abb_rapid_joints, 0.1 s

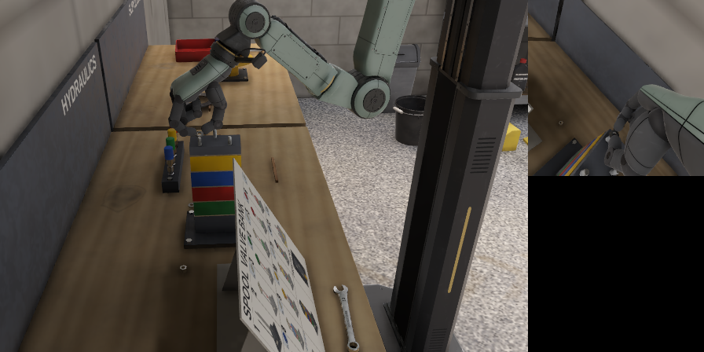R joints -15 4 127 -1 -94 0, 531 142 263, 0 0 -100, 97 26 0, 3, tips 22 39 129, 25 69 131, 8 54 76, -14 52 67. Torso joints 785. Base. Camera 475 1136 733, -7 -86 -50, -100 8 1
MoveAbsJ [-15.4,4.2,126.9,-0.5,-94.1,0.3], vmax, fine, tool0;
g_MoveTo 2.9;
Set_thumb [22.3,39.4,129.2];
Set_index [24.6,69.1,131.1];
Set_middle [8.1,53.7,75.6];
Set_ring [-13.6,51.6,67.3];
Set_torso [785.0];
Set_base [0.0,0.0,0.0];

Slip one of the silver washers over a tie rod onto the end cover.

MoveAbsJ [-15.1,3.9,126.5,0.1,-93.4,0.4], vmax, fine, tool0;
g_MoveTo 0.0;
Set_thumb [23.0,45.1,126.6];
Set_index [25.5,63.9,128.5];
Set_middle [8.2,52.9,76.2];
Set_ring [-13.6,51.6,67.2];
Set_base [-0.1,0.0,0.0];
